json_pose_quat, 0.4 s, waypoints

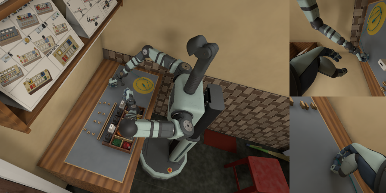R 600 -295 11, 1 1 -100, 99 17 2, 2, tips 14 28 90, 16 47 92, 5 38 53, -8 36 47. L 441 -67 246, 65 -40 -65, 12 89 -43, 32, tips 13 -17 104, 20 -62 105, 5 -62 106, -8 -34 55. Base. Camera 291 626 1224, 1 -59 -81, -98 -15 10
{"right": {"position": [0.600, -0.295, 0.011], "rotation": [0.004, 0.644, 0.765, 0.007], "gripper": 0.002, "thumb": [0.014, 0.028, 0.090], "index": [0.016, 0.047, 0.092], "middle": [0.005, 0.038, 0.053], "ring": [-0.008, 0.036, 0.047]}, "left": {"position": [0.441, -0.067, 0.246], "rotation": [0.352, -0.022, 0.907, -0.229], "gripper": 0.032, "thumb": [0.013, -0.017, 0.104], "index": [0.020, -0.062, 0.105], "middle": [0.005, -0.062, 0.106], "ring": [-0.008, -0.034, 0.055]}, "base": [0.000, 0.000, 0.000]}

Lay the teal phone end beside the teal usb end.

{"right": {"position": [0.548, -0.281, 0.052], "rotation": [-0.026, 0.534, 0.845, -0.013], "gripper": 0.000, "thumb": [0.015, 0.032, 0.088], "index": [0.016, 0.042, 0.089]}, "left": {"thumb": [0.013, -0.016, 0.104], "middle": [0.005, -0.063, 0.105]}}
